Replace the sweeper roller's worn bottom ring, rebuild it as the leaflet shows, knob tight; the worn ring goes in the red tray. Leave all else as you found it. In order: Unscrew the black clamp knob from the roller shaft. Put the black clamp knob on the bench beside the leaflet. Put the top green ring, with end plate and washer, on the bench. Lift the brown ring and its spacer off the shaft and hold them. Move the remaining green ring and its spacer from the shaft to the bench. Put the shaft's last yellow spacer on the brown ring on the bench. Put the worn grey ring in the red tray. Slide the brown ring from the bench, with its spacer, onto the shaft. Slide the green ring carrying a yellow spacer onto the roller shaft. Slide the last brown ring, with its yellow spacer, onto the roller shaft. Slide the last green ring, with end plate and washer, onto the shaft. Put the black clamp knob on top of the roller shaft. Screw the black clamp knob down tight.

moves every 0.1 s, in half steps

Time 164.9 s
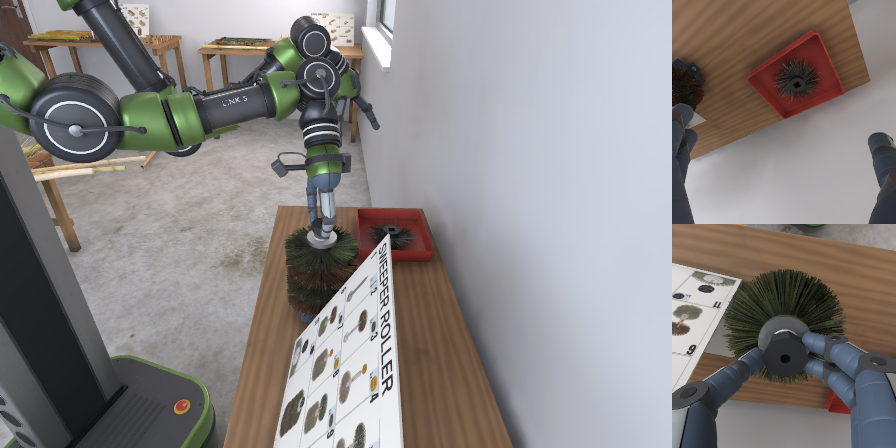C533 R497599402501600500484500599031t500476645i512524647m488523646e414547383 L515584478529593477562500578126t500584640i512417641m488417641e415578463

R495498497498542500500t500499500i500501500m500501500
R496498499500470502500t500498500i500502500m500502500
R496498499500414502500t500497500i500504500m500503500
R496498499500378502500t500496500i500504500m500505500
R495498497500366500500t500495500i500504500m500505500
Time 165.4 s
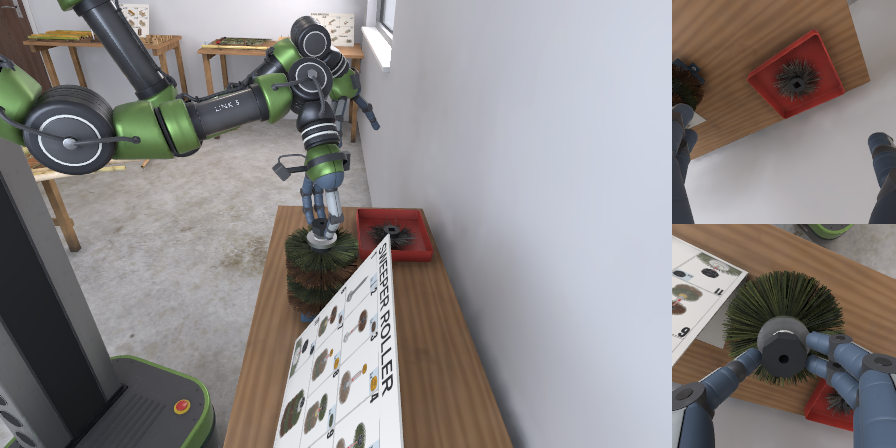C533 R497599402499600500447499585040t500471645i512528647m488527646e411551382 L515584478529593477562500578126t500584640i512417641m488417641e415578463

R497498497500362498500i500503500m500504500
R497498497502362498500t500504500i500495500m500496500
R498498498502362498500t500504500i500495500m500496500
R500498498502372498500t500504500i500495500m500496500
R500498498502408498500t500501500i500499500m500499500
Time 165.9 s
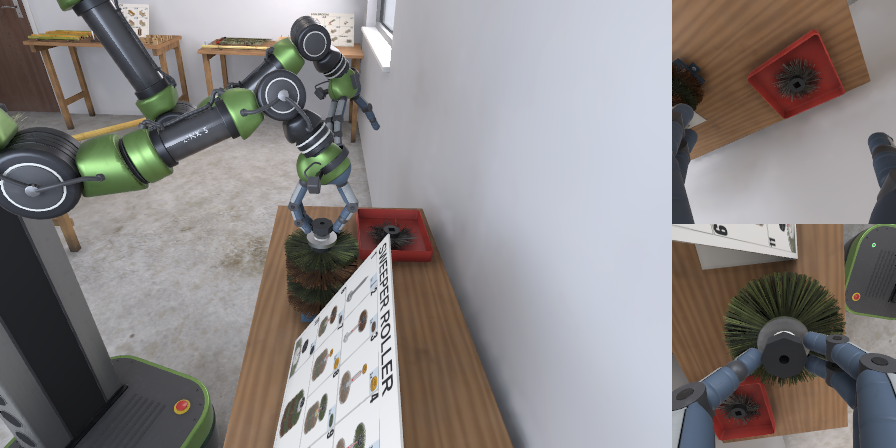C533 R497599402499600500400499500036t500472645i512525647m488525646e401563373 L515584478529593477562500578126t500584640i512417641m488417641e415578463

R500498498502460498500t500508498i500495498m500495499
R496498499500530500500t500515495i500489496m500489497
R496500499500588500500t500516495i500487496m500488497
R498498498500622500500t500511497i500490498m500491498
R498498498500634498500m500492498
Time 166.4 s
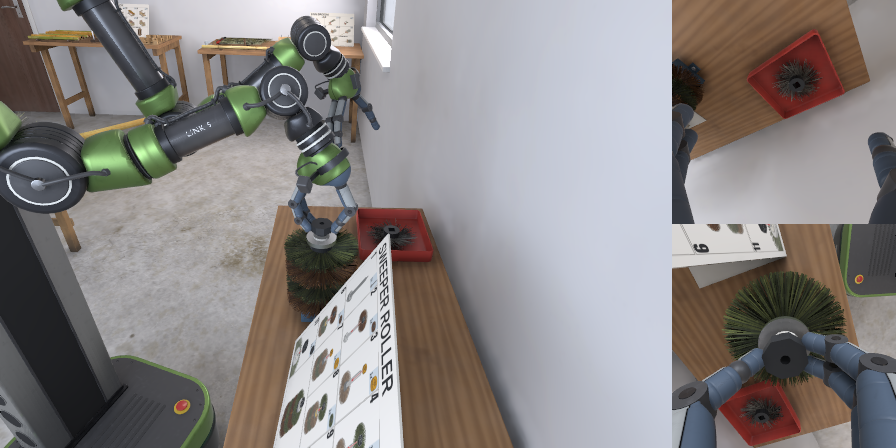C533 R497599402499600500408499538030t500476644i512524646m488523646e402562375 L515584478529593477562500578126t500584640i512417641m488417641e415578463

R498498498500638498500t500510498i500491498
R498498498498638498500t500510498m500493498
R498498498498638500500t500509498i500492498
R496498499498632500500t500508498m500494499
R495498497498594500500i500493499m500495499
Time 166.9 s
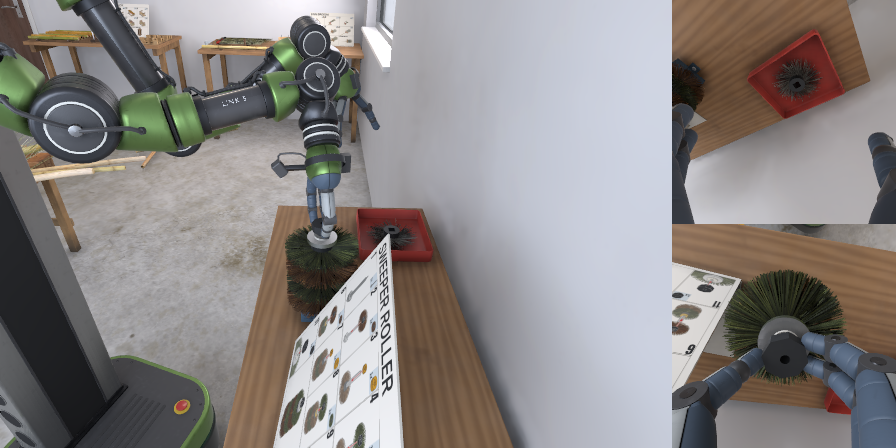C533 R497599402501600501484499599031t500476645i512524646m488523646e414547383 L515584478529593477562500578126t500584640i512417641m488417641e415578463

Rt500507498i500494499
R495498497
Rt500506499m500496499
Ri500494499
Rt500505499
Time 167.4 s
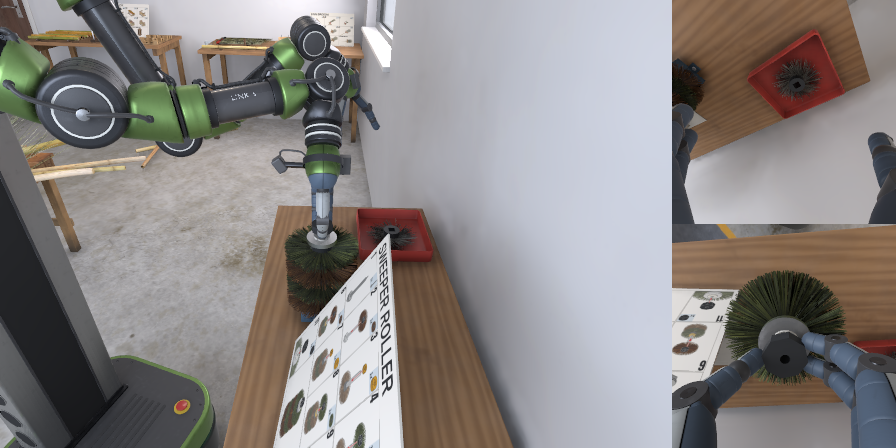C533 R497599402500600500496500600031t500475645i512524647m488523646e417542384 L515584478529593477562500578126t500584640i512417641m488417641e415578463

Rt500504499i500496499m500497499
R498498498500502500500t500501500i500499500m500499500
R498498498500496500500t500499500i500501500m500501500
R498498498500456500500t500498500i500502500m500502500
R498500498500410500500t500497500i500503500m500504500
R496500499500378500500t500496500i500504500m500505500
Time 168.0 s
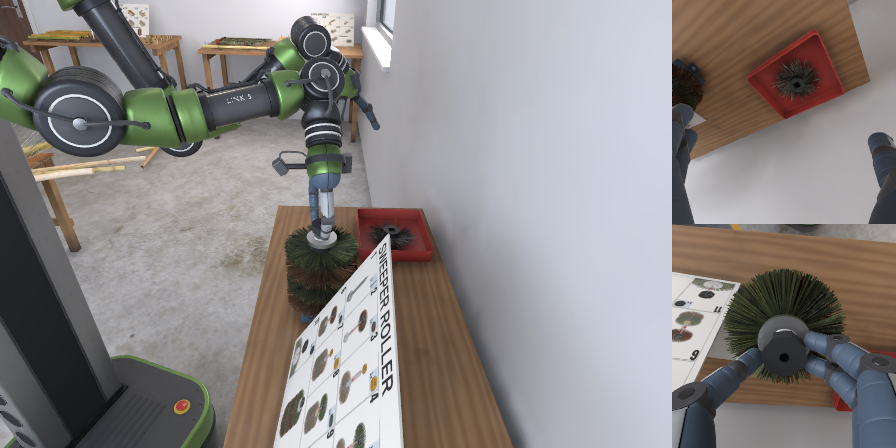C533 R498599402500600500474500597036t500473645i512526647m488525646e414547383 L515584478529593477562500578126t500584640i512417641m488417641e415578463

R495498497500366500500t500495500i500505500m500505500
R495496497500364498500m500504500
R497498497500364498500t500504500i500495500m500496500
R498498498502364498500t500504500i500495500
R500498498502370498500t500505500i500495500
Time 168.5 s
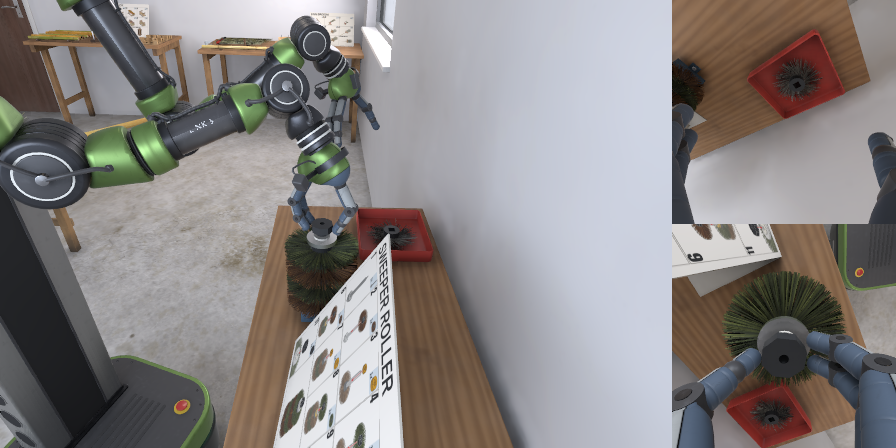C533 R497599402499600500404499528038t500472645i512527647m488527646e402562375 L515584478529593477562500578126t500584640i512417641m488417641e415578463

R500498498502408498500t500501500m500499500
R498498498502458498500t500509498i500493498m500494499
R496500499502530500500t500515495i500488496m500489497
R495500497500586502500t500513496i500489497m500490497
R498498498500622500500t500511497m500492498
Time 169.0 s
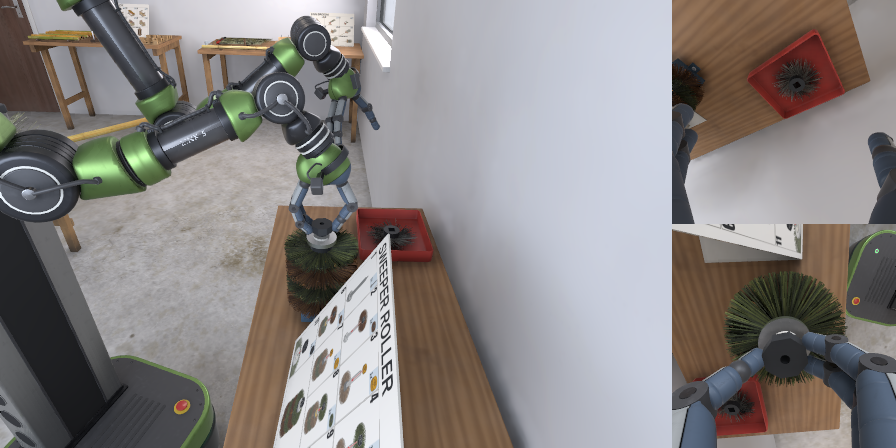C533 R497599402499600500400499509030t500476644i512524646m488523646e401563373 L515584478529593477562500578126t500584640i512417641m488417641e415578463

R498498498500636500500t500509498i500491498
R498498498498638498500m500493498
R498498498498638500500t500508498i500492498m500494499
R496498499498638500500
R496498499498630500500t500506499i500494499m500496499
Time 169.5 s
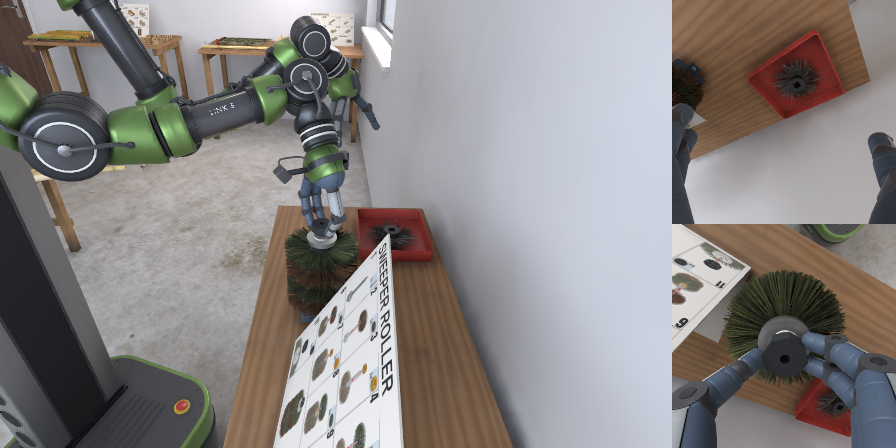C533 R497599402500600501457499590031t500476645i512524646m488523646e411551381 L515584478529593477562500578126t500584640i512417641m488417641e415578463

R495498497498594500500t500502500i500498500m500499500
R497498497498542500500t500499500i500501500m500501500
R496498499500470502500t500498500i500502500m500502500
R496498499500412502500t500497500i500503500m500503500
R496498499500378500500t500496500i500504500m500505500
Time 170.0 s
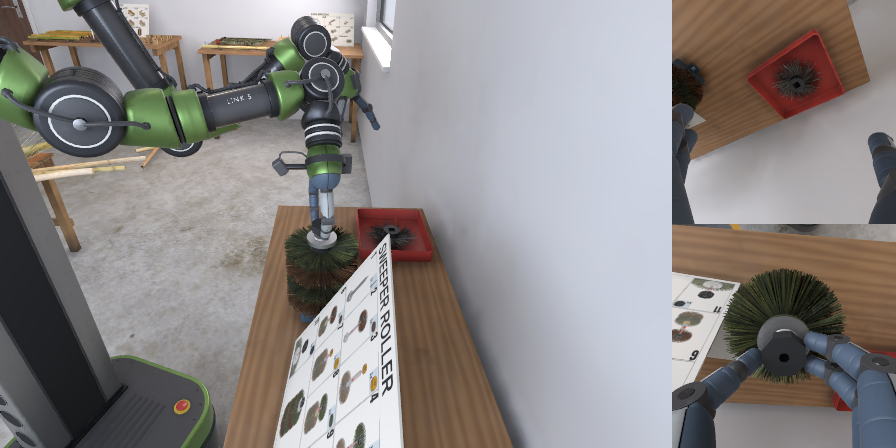C533 R498599402500600500474499597036t500473645i512526647m488525646e414547383 L515584478529593477562500578126t500584640i512417641m488417641e415578463

R495498497500366498500t500495500i500504500m500505500
R497498497500364498500t500495500m500504500
R497498497500362498500t500503500i500495500m500496500
R498498498500362498500i500495500m500495500
R498498498502370498500i500495500
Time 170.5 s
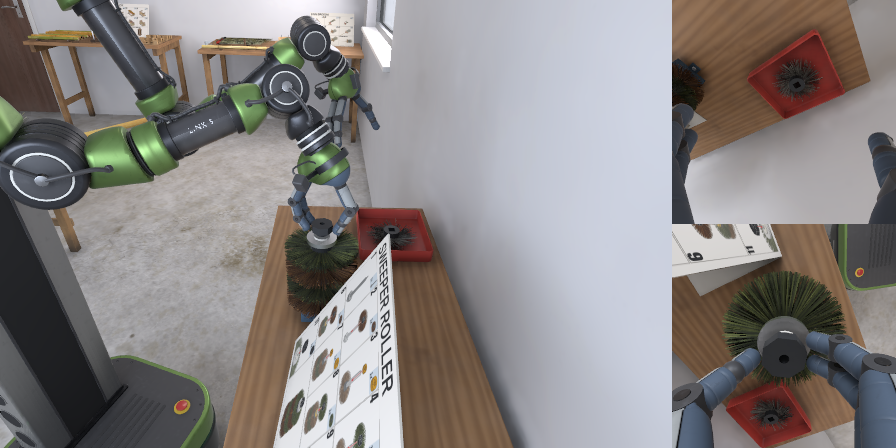C533 R497599402499600500404499527038t500471645i512526647m488526646e402562375 L515584478529593477562500578126t500584640i512417641m488417641e415578463

R500498498502408498500t500504500i500497500m500497500
R500498498502460500500t500504499i500496499m500497499
R498498498500530500500t500510497i500491497m500492498
R495500497500588500500t500511497i500490497m500491498
R496498499500622500500
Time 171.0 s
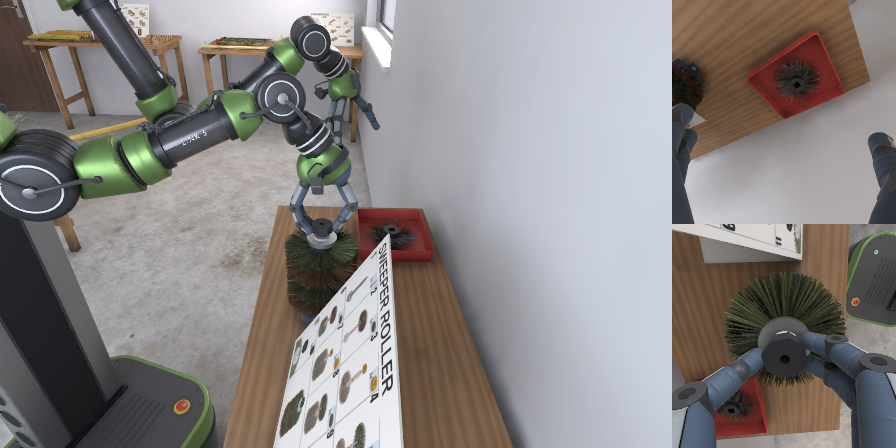C533 R497599402499600500400499509031t500475644i512524646m488523646e401563373 L515584478529593477562500578126t500584640i512417641m488417641e415578463

R498498498500636500500i500491498
R498498498500638498500t500509498
R498498498498638498500i500492498m500493498
R498498498498638500500t500508498m500494498
R497498497498630500500i500493498
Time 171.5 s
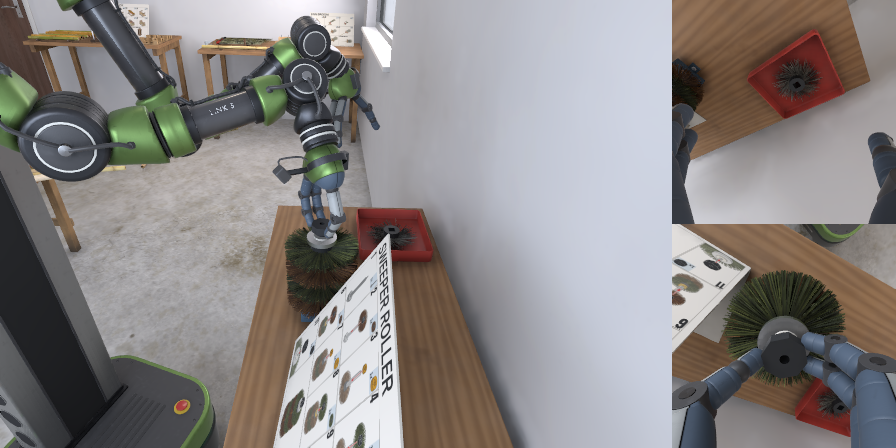C533 R497600402500600501457499590031t500475645i512524646m488522646e411551382 L515584478529593477562500578126t500584640i512417641m488417641e415578463

R497496497498590500500t500507499m500495499
R495496497498546500500i500493499
R495498497500514500500
hold
Rt500505499i500494499m500495499
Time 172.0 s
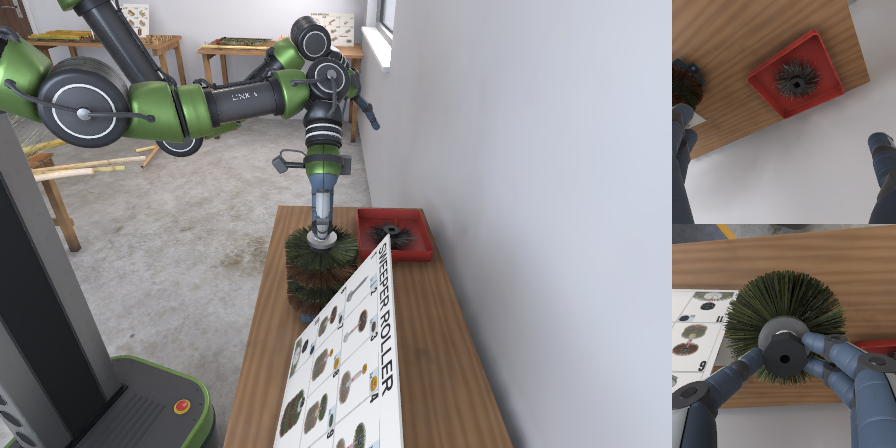C533 R497599402500600500496500600031t500476645i512524647m488523646e417542384 L515584478529593477562500578126t500584640i512417641m488417641e415578463

R498498498t500503499i500496499m500497499
Rt500501500i500498500m500499500
R498498498500494500500t500499500i500501500m500501500
R498498498500456500500t500498500i500502500m500502500
R498500498502412500500t500497500i500503500m500503500
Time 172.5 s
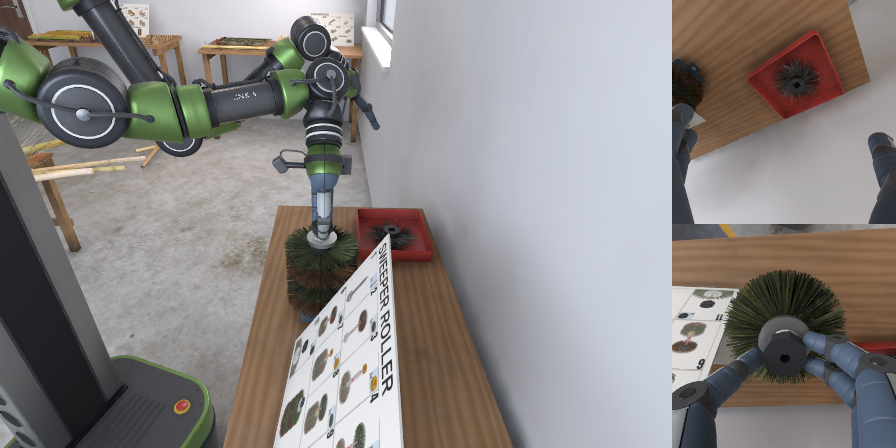C533 R498599402500600500489500599034t500474645i512526647m488524646e416543384 L515584478529593477562500578126t500584640i512417641m488417641e415578463

R496500499500378500500t500496500i500504500m500504500
R495498497500366498500t500495500i500505500m500506500
R496496499500362498500
R497498497500362498500t500504500i500494499m500496500
R498498498500364498500t500505500i500494499m500495500
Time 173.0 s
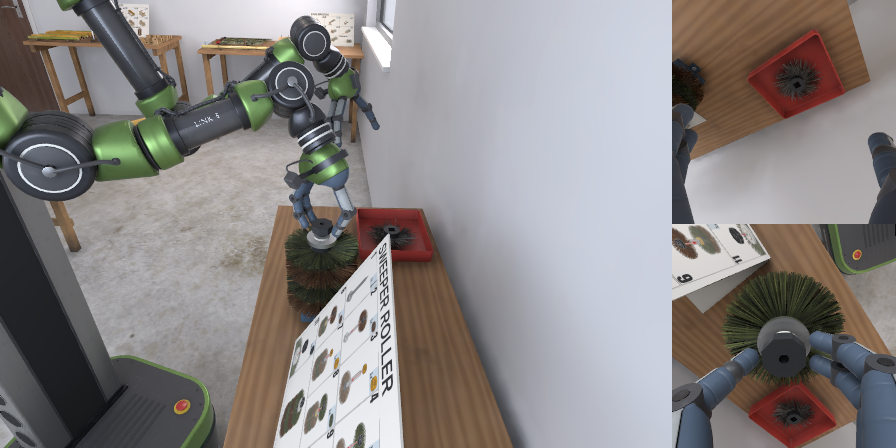C533 R497599402499600500411499546043t500469645i512530647m488530647e404560377 L515584478529593477562500578126t500584640i512417641m488417641e415578463

R500498498502372498500
R500498498502408498500i500499500m500499500
R498498498502458498500t500507498i500495499m500495499
R496498499502530500500t500514496i500489497m500490497
R495498497500588502500t500511497i500490498m500491498
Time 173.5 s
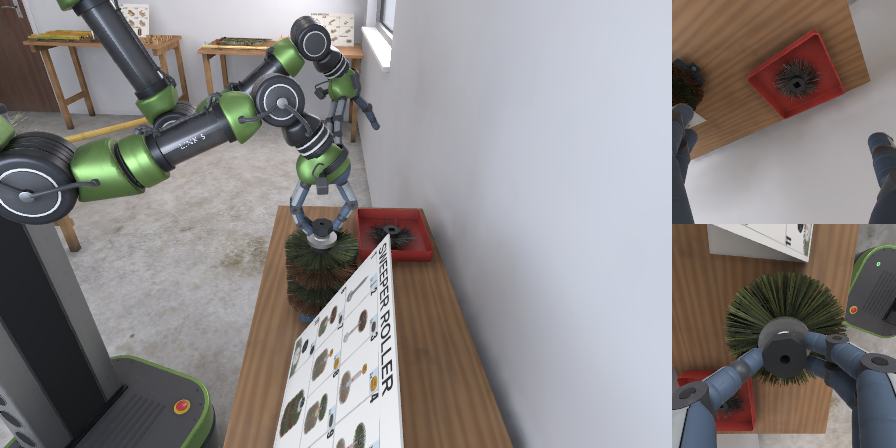C533 R497599402500600500400500494032t500475645i512524646m488524646e401564372 L515584478529593477562500578126t500584640i512417641m488417641e415578463

R498498498500624500500
R498498498500634498500
R498498498500638498500
R497498497498638500500t500508498i500493498m500494498
R498498498498638500500t500507499m500495499
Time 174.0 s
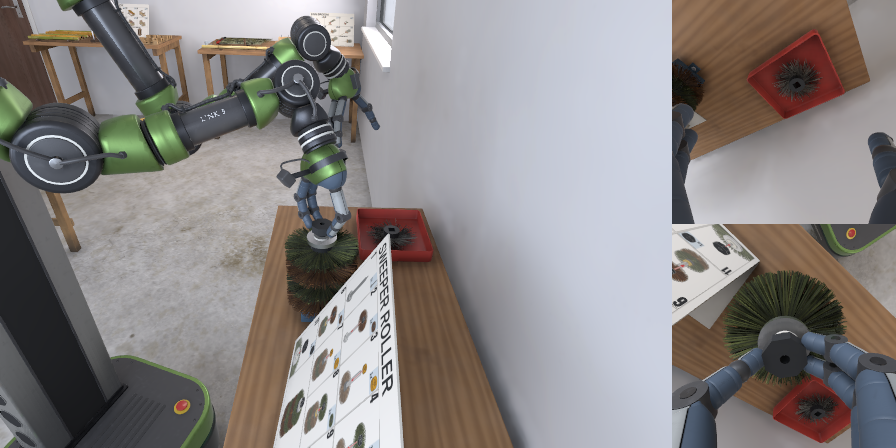C533 R497600402500600501439499579031t500476645i512524646m488523646e408555380 L515584478529593477562500578126t500584640i512417641m488417641e415578463

R496498499498630500500t500505499i500495499m500496499
R495498497498592500500t500502500i500498500m500499500
R495498497498542502500t500500499i500501500m500501500
R496498499500472502500t500498500i500502500m500502500
R496498499500414502500t500497500i500503500m500503500
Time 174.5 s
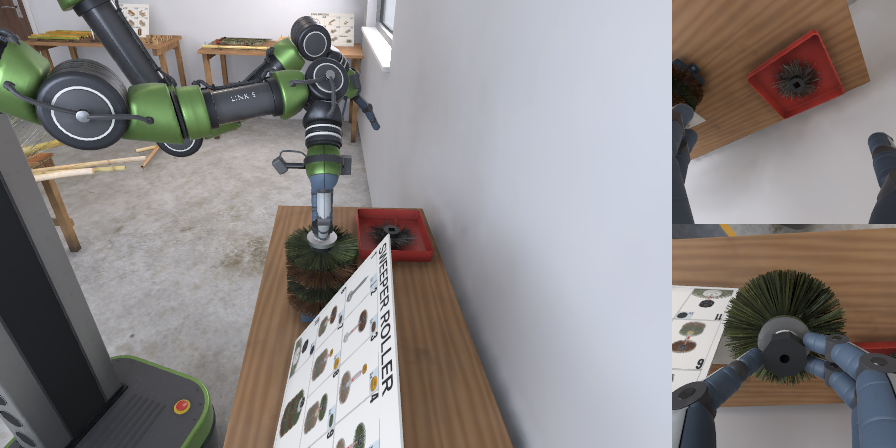C533 R498600402500600500490500599034t500474645i512526647m488524646e416543384 L515584478529593477562500578126t500584640i512417641m488417641e415578463

R496498499500378500500t500496500i500504500m500505500
R495498497500366498500t500495500i500505500m500505500
R497498497500364498500t500495500m500504500
R497498497500362498500t500503501i500495500m500496500
R498498498500362498500i500495500m500495500
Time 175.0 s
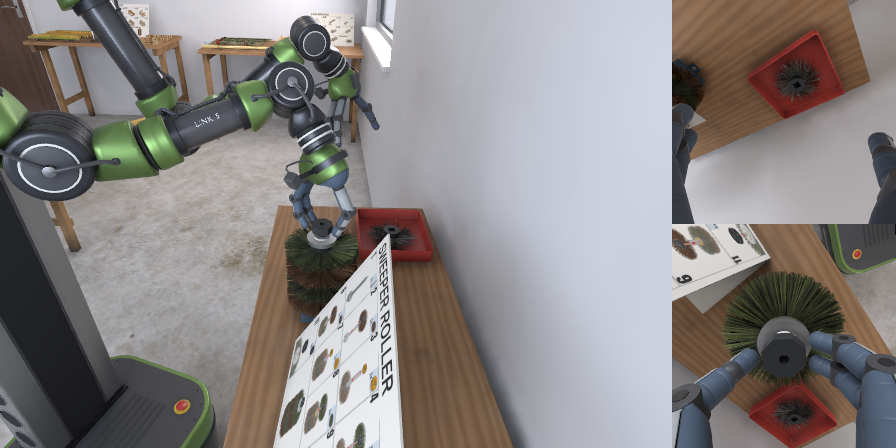C533 R497599402499600500412499547044t500469645i512530647m488529646e404560377 L515584478529593477562500578126t500584640i512417641m488417641e415578463

R500498498502370498500i500495500
R500498498502408498500t500501500i500499500m500499500
R500498498502460498500t500506498i500495499m500496499
R496500499502530500500t500511497i500492498m500492498
R495500497500588500500t500512496i500490497m500491498
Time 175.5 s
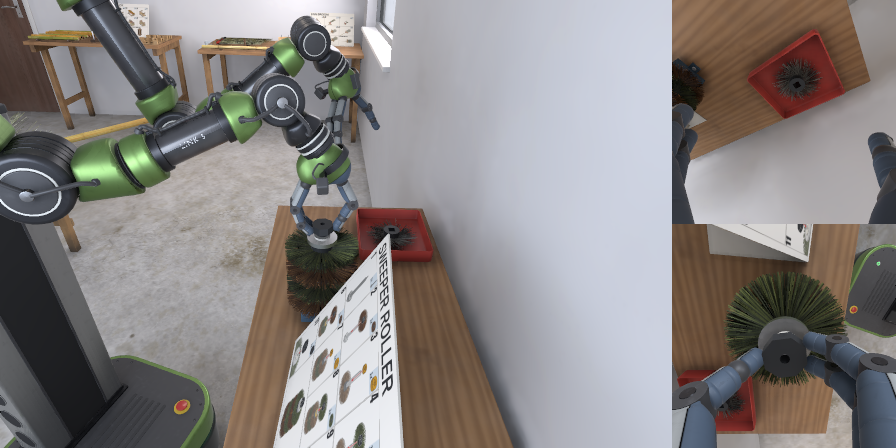C533 R497600402500600500400500494032t500475645i512525646m488524646e401564372 L515584478529593477562500578126t500584640i512417641m488417641e415578463

R498498498500622500500t500509497i500492498
R498498498500634500500t500508498m500493499
R498498498500638500500m500494499
R497498497498638500500
R498498498498638500500i500493499
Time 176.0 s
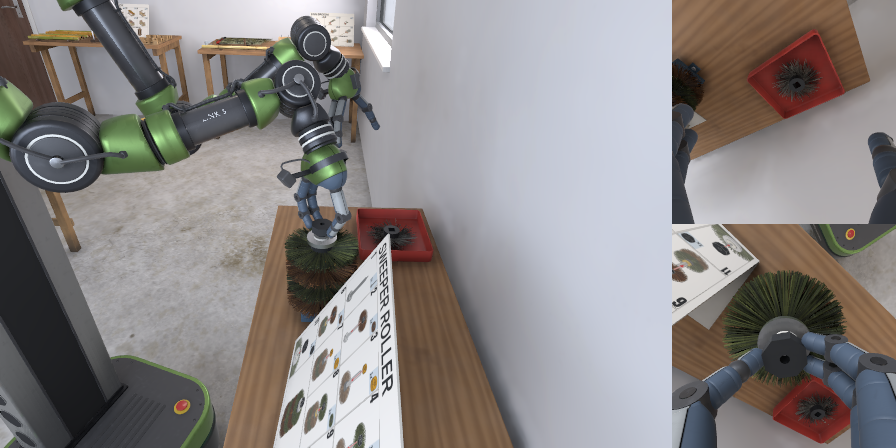C533 R497600402500600501439499579031t500476645i512524646m488523646e408554380 L515584478529593477562500578126t500584640i512417641m488417641e415578463

R496498499498630500500t500507499i500494499m500495499
R495496497498592500500t500506499
R495498497498548500500m500496499
R495498497t500505499i500495499
Rt500504499m500497499
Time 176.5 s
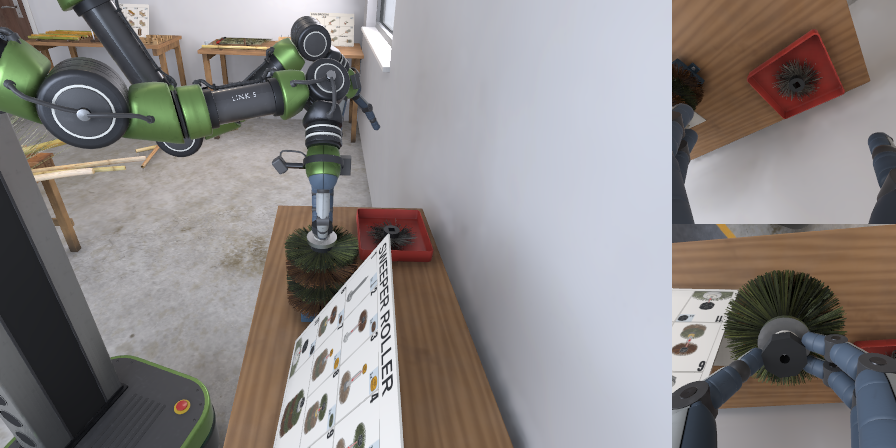C533 R497600402500600500496500600031t500475645i512524647m488523646e417542384 L515584478529593477562500578126t500584640i512417641m488417641e415578463

Ri500496499
Rt500503499i500497499m500498499
R498498498t500501500i500499500m500499500
R498498498500494500500t500499500i500501500m500501500
R498498498500456500500t500498500i500502500m500502500
R498500498500412500500t500496500i500503500m500503500
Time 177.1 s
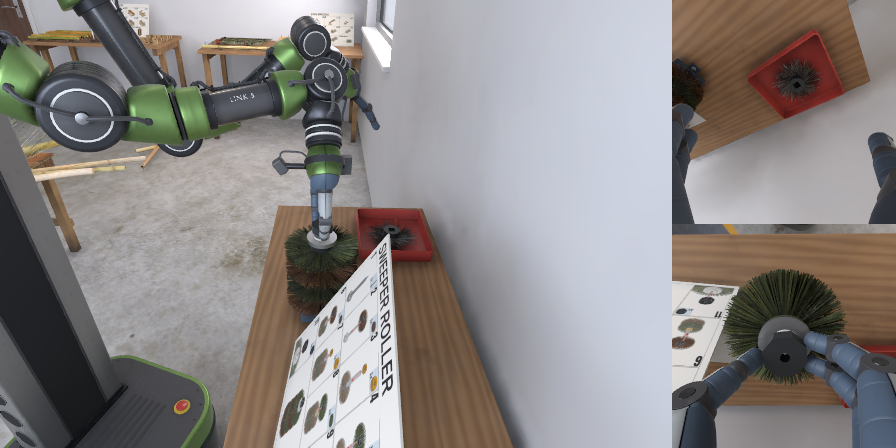C533 R498600402500600500483500598035t500474645i512527647m488525646e416543384 L515584478529593477562500578126t500584640i512417641m488417641e415578463

R496500499500378500500t500495500i500504500m500504500
R496498499500366498500t500495500i500504500m500505500
R495496497500362498500
R497498497500362498500t500504500i500495500m500495500
R498498498500362498500m500495500
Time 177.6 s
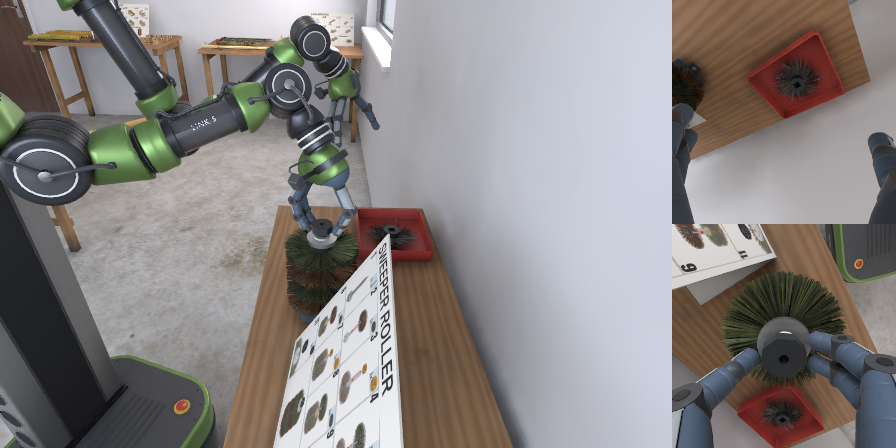C533 R497600402499600500407499537040t500471645i512528647m488527647e404560377 L515584478529593477562500578126t500584640i512417641m488417641e415578463

R500498498502372498500m500495500
R500498498502408498500i500498500m500499500
R498498498502460500500t500508498i500494498m500494499
R496500499502530500500t500512496i500490497m500490497
R495500497500588500500
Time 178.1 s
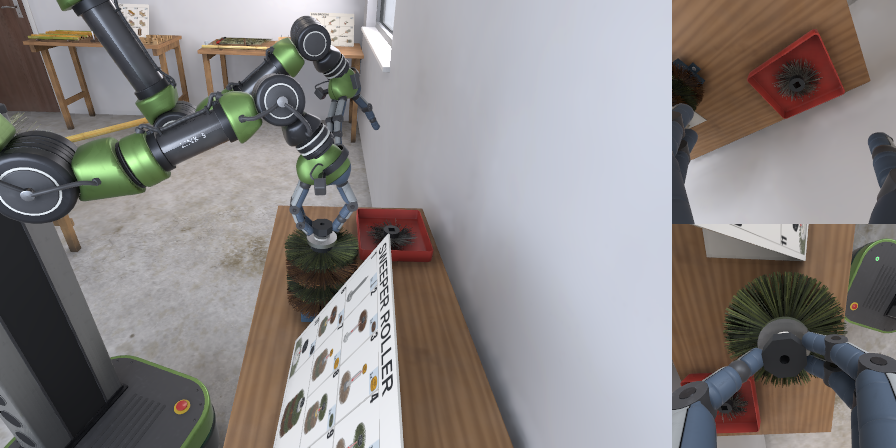C533 R497600402500600500400500501031t500476645i512524646m488523646e401564372 L515584478529593477562500578126t500584640i512417641m488417641e415578463

R498498498500622500500t500510498m500492498
R498498498500634500500t500509498i500492498
R498498498500638500500t500508498
R497498497498638498500i500493499m500494499
R498498498498638500500
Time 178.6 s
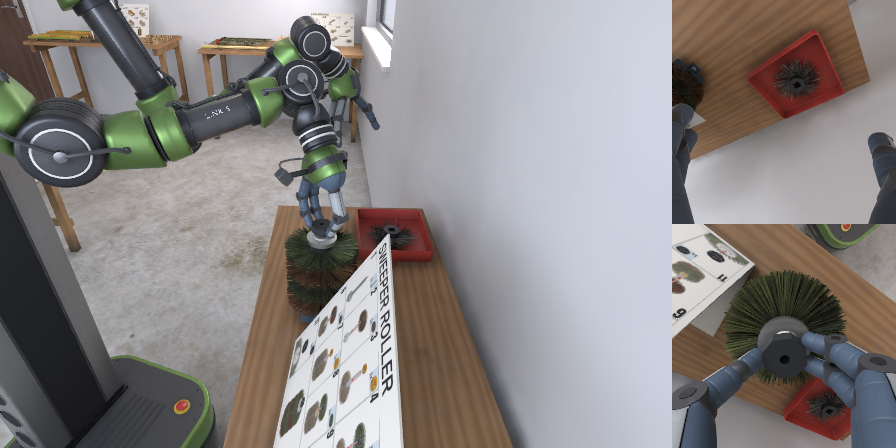C533 R497600402500600501448499585031t500476645i512524646m488523646e408555380 L515584478529593477562500578126t500584640i512417641m488417641e415578463

R498498498498630500500t500505499i500495499m500495499
R497496497498592500500t500502500i500498500m500498500
R495498497498542500500t500499500i500501500m500501500
R496498499500470502500t500498500i500502500m500502500
R496498499500414502500t500497500i500503500m500503500
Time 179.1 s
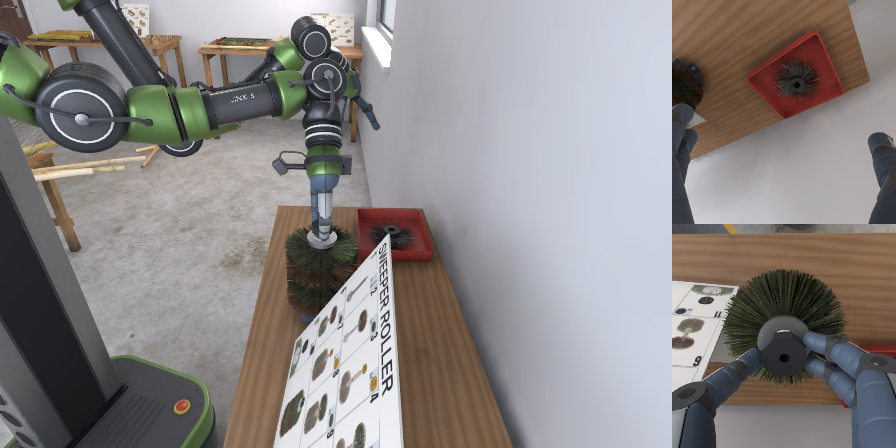C533 R498600402500600500483500599035t500473645i512526647m488525647e416543384 L515584478529593477562500578126t500584640i512417641m488417641e415578463

R496498499500378500500t500496500i500504500m500504500
R495498497500366498500t500495500i500505500m500505500
R497498497500362498500t500495500m500504500
R497498497500362498500t500504501i500495500m500496500
R498498498500362498500t500504501i500494500
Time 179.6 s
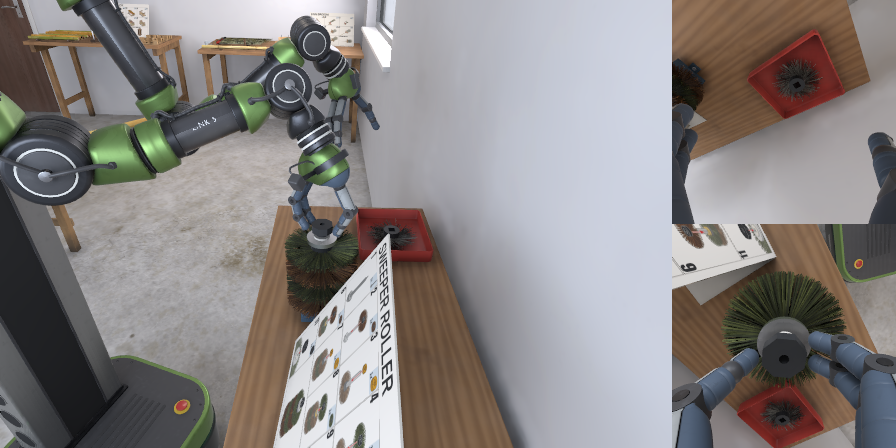C533 R497600402499600500407499537041t500470646i512528647m488528647e404560377 L515584478529593477562500578126t500584640i512417641m488417641e415578463

R498498498502372498500
R500498498502408498500t500502499i500498499m500499499
R500498498502460498500t500508498i500494499m500494499
R498498498502530500500t500513496i500490497m500491497
R495500497500588502500t500511497i500491498m500491498
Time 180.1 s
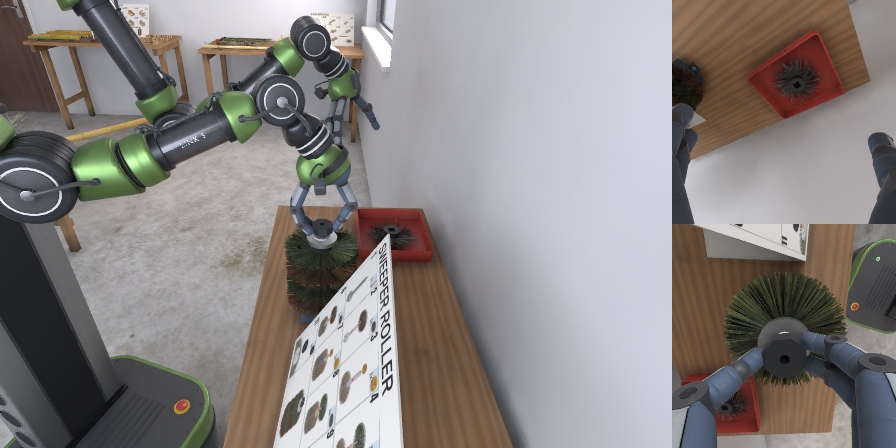C533 R497600402500600500400500501031t500475645i512524646m488524646e401564372 L515584478529593477562500578126t500584640i512417641m488417641e415578463

R498498498500622500500t500509498m500492498
R498498498500634500500t500508498i500493498
R498498498500638498500m500493498
R498498498498638498500t500507499i500494499m500494499
R498498498498638500500t500506499
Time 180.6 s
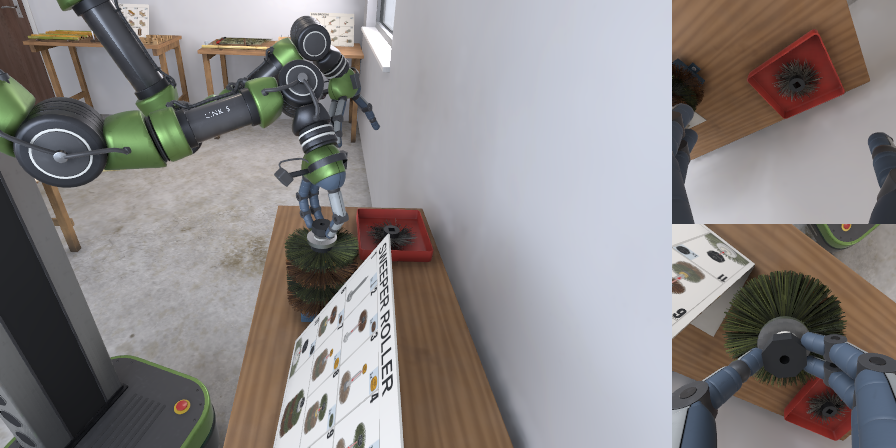C533 R497600402500600501448499585031t500475645i512524646m488524646e408555380 L515584478529593477562500578126t500584640i512417641m488417641e415578463

R498498498498630500500i500495499m500495499
R497498497498592500500t500505499
Ri500496499m500496499
R495498497t500504499m500497499
Rt500503499i500497499
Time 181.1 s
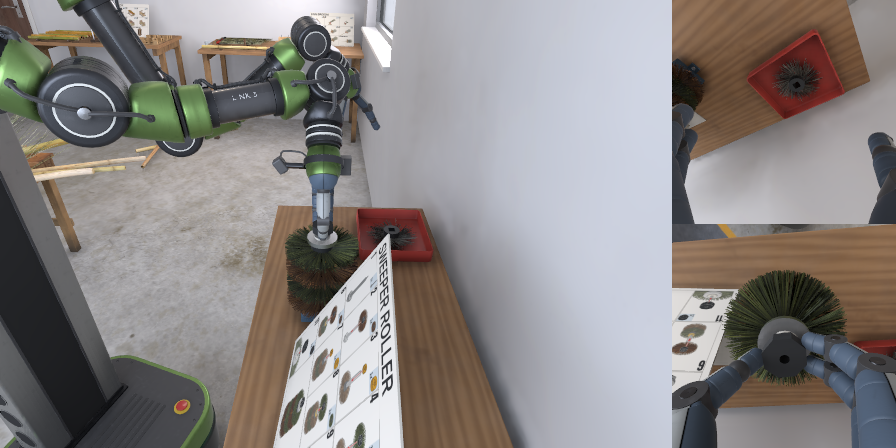C533 R497600402500600500496500600032t500475645i512524647m488524646e417542384 L515584478529593477562500578126t500584640i512417641m488417641e415578463

R495498497
Rt500502499i500497499m500497499
R498498498500502500500t500501500i500499500m500499500
R498498498500496500500t500499500i500501500m500501500
R498498498502456500500t500498500i500502500m500502500
R496500499502410500500t500497500i500503500m500503500
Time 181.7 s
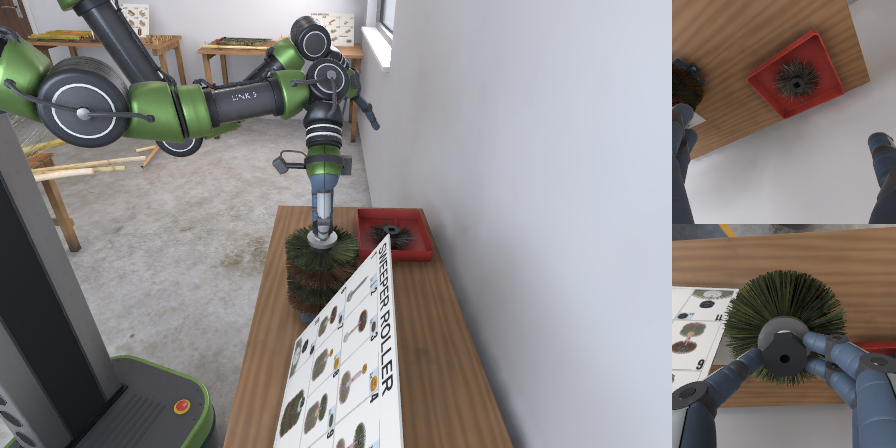C533 R498600402500600500490500599035t500474645i512526647m488525646e417543384 L515584478529593477562500578126t500584640i512417641m488417641e415578463

R496498499500378500500t500496500i500504500m500505500
R495498497500366498500t500495500i500505500
R498498498500364498500
R497498497500362498500t500504500i500495500m500495500
R498498498500362498500t500505500i500495500m500495500
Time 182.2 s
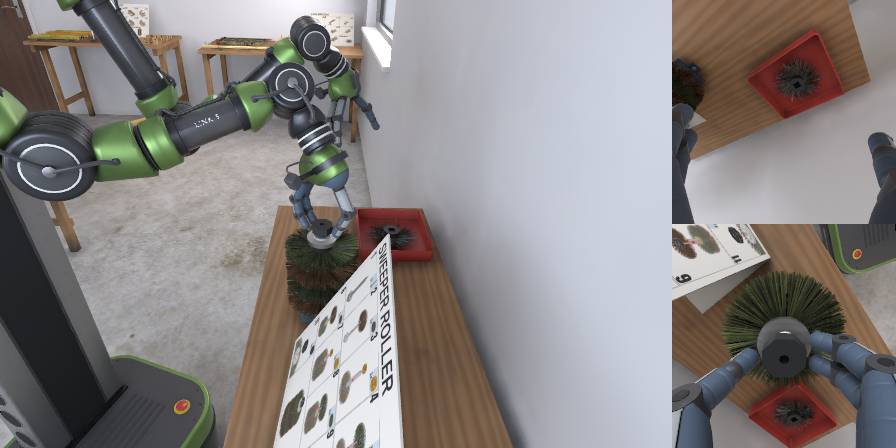C533 R497600402499600500412499547043t500469645i512530647m488529647e404560377 L515584478529593477562500578126t500584640i512417641m488417641e415578463

R497498497502370498500i500495500m500495500
R500498498502408498500t500501500i500499500m500499500
R500498498502460498500t500507498i500495498m500495498
R498498498502530500500t500514496i500489497m500489497
R495500497500588500500t500511497i500491498m500491498
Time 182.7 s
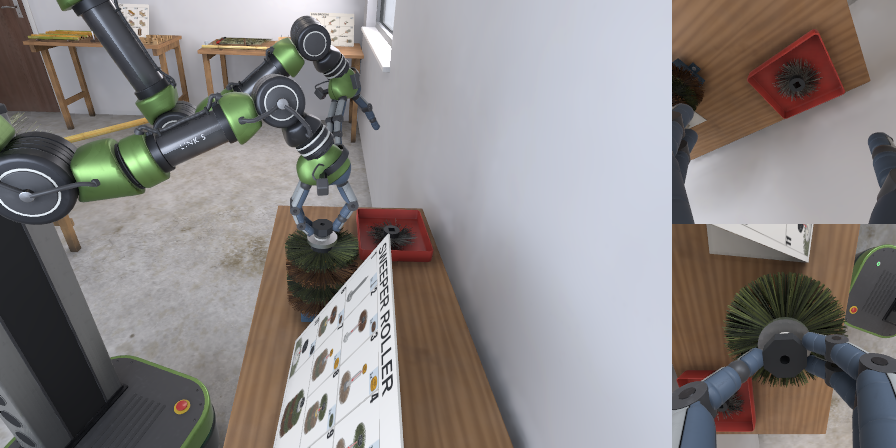C533 R497600402500600500400500494032t500476644i512524646m488524646e401564372 L515584478529593477562500578126t500584640i512417641m488417641e415578463

R496498499500622500500t500507499i500494499m500493499
R498498498500636500500i500495499
R498498498500638500500t500507498
R498498498498638500500t500508498
R498498498498638500500
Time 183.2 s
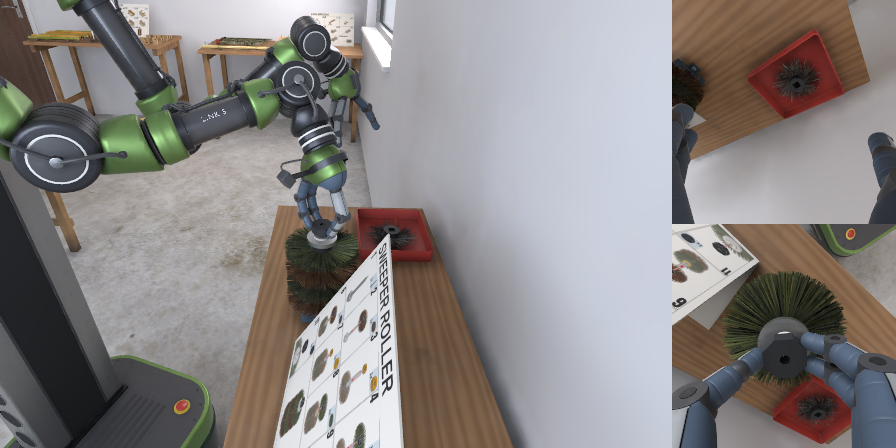C533 R497600402500600501439499580031t500476645i512523646m488524646e408554380 L515584478529593477562500578126t500584640i512417641m488417641e415578463

R498498498498630500500t500505499i500496499m500495499
R495498497498592500500t500502500i500499500m500498500
R495498497498542500500t500499500i500501500m500501500
R496498499500470502500t500498500i500502500m500502500
R496498499500414502500t500497500i500503500m500503500
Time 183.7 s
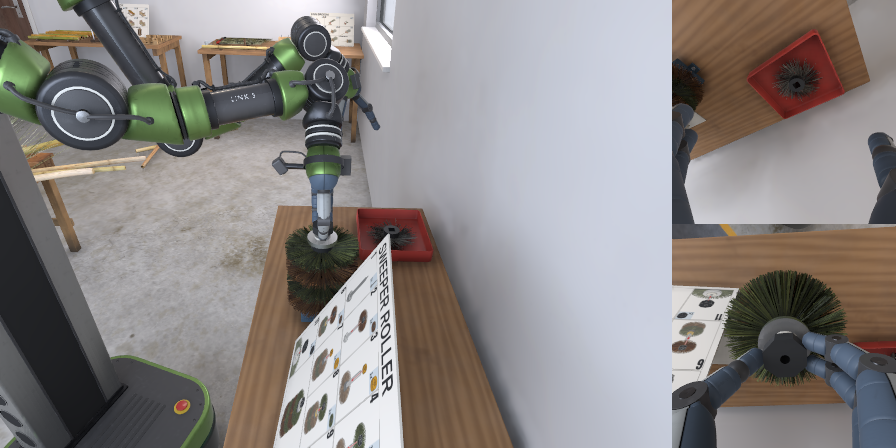C533 R498600402500600500490500599034t500474645i512525646m488526647e416543384 L515584478529593477562500578126t500584640i512417641m488417641e415578463

R496500499500378500500t500496500i500504500m500504500
R495498497500366498500t500495500i500505500m500505500
R498498498500362498500t500495500
R497498497500362498500t500504500i500496500m500495500
R498498498500362498500t500504500i500495500m500495500
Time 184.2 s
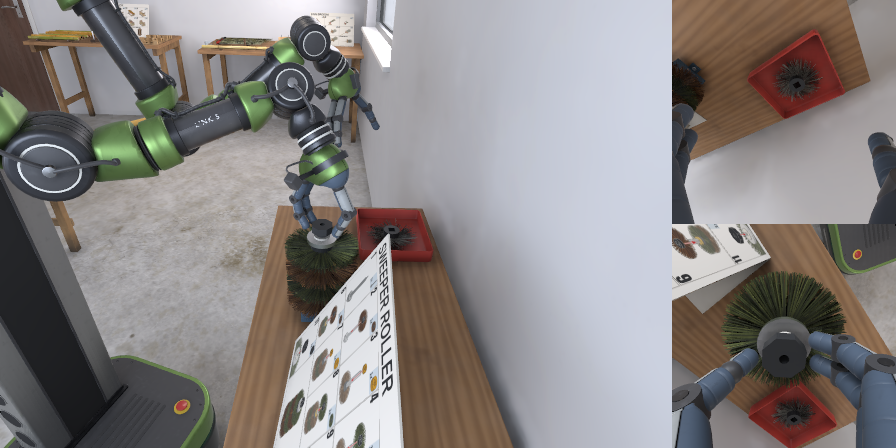C533 R497600402499600500412499547044t500469645i512529646m488530647e404560377 L515584478529593477562500578126t500584640i512417641m488417641e415578463

R498498498502372498500m500495500
R500498498502408498500t500500501i500500501m500499500
R500498498502460498500t500505499i500496499m500495499
R498498498502530500500t500512497i500491498m500491498
R496498499502588502500t500516494i500488496m500487496
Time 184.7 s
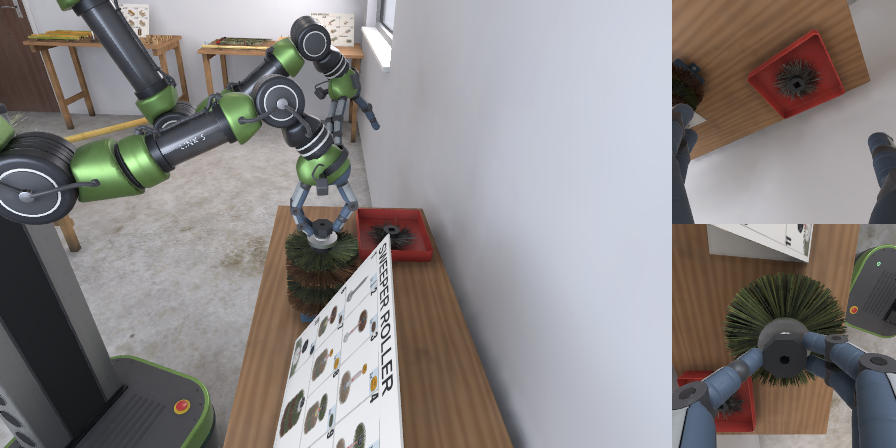C533 R497600402500600500400500494032t500475645i512523646m488525647e401564372 L515584478529593477562500578126t500584640i512417641m488417641e415578463

R498498498500622500500t500507498i500495499m500493498
R498498498500634500500t500505499i500497499
R498498498498638498500t500506499i500496499
R498498498498640498500
R498498498498640500500
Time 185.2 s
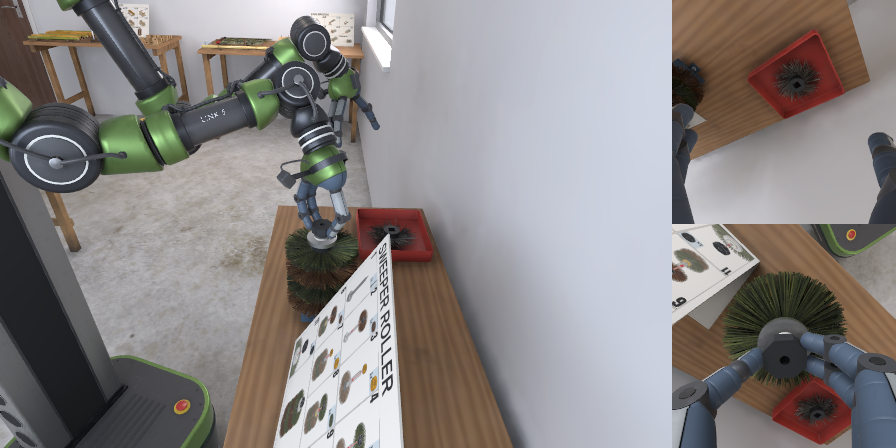C533 R497600402500600501439499579031t500475645i512523646m488524646e408555380 L515584478529593477562500578126t500584640i512417641m488417641e415578463

R498498498498632500500
R497496497498592500500
R495496495498548500500
hold
Rt500505498i500497499m500494498
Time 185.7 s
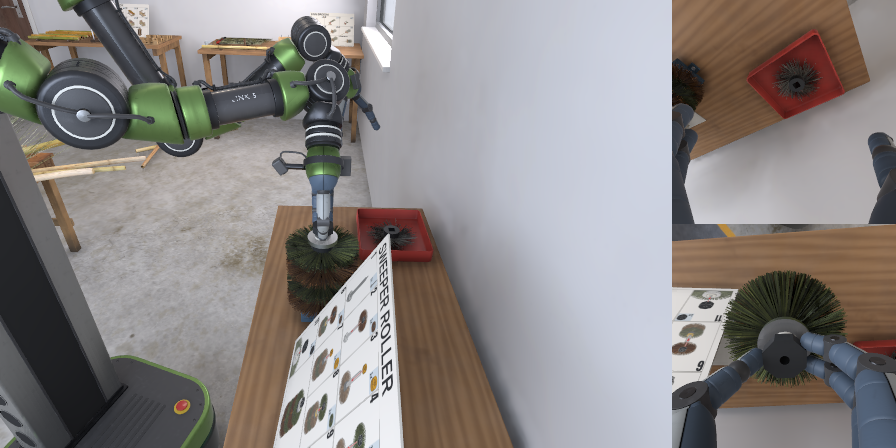C533 R497600402500600500496500600031t500475645i512523646m488524646e417542384 L515584478529593477562500578126t500584640i512417641m488417641e415578463

hold
hold
Rt500506499i500495499
Rt500503499i500498499m500496499
R498498498500502500500t500500501i500500501m500500501
R498498498500478500500t500498500i500502500m500502500
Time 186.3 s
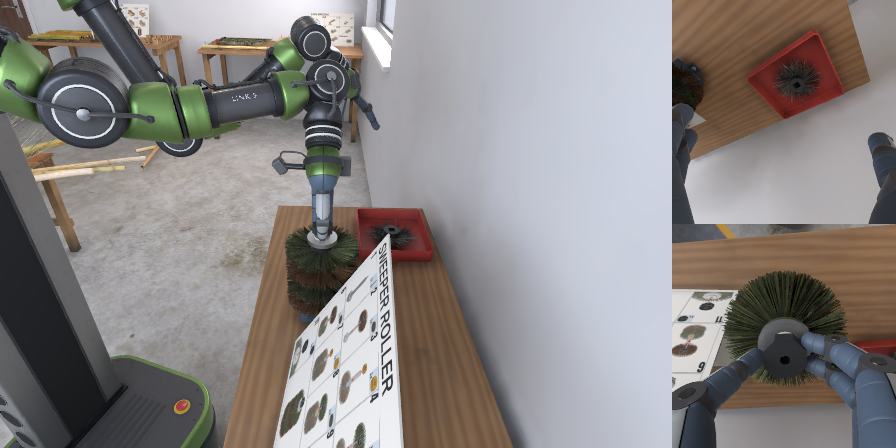C533 R497600402500600500496500600033t500475645i512524646m488526647e417542384 L515584478529593477562500578126t500584640i512417641m488417641e415578463

R498498500500434500500t500497500i500503500m500503500
R496500499500392500500t500496499i500504499m500504499
R496498499500370500500t500496500i500503500
R495498497500364498500
R497498497500362498500i500503500m500502500
